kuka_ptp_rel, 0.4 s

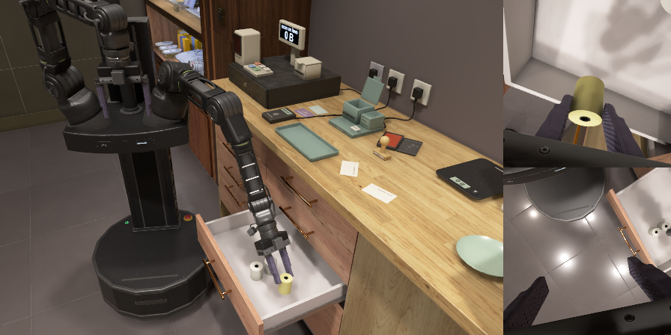R joints -55 24 -9 91 -10 80 49, 384 77 1132, 0 0 -100, 0 100 0, 110. L joints 29 77 -21 72 -24 -18 26, 584 528 593, 55 25 -80, -50 87 -7, 42. Torso joints 575. Camera 1473 318 1606, -84 10 -54, 12 99 0

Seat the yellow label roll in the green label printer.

R: PTP_REL {A1 -0.29, A2 0.04, A3 -0.40, A4 0.00, A5 0.15, A6 -0.04, A7 -0.14}
L: PTP_REL {A1 -2.53, A2 -18.60, A3 0.44, A4 21.82, A5 4.29, A6 -3.06, A7 6.23}
L: GRIP(32.5)
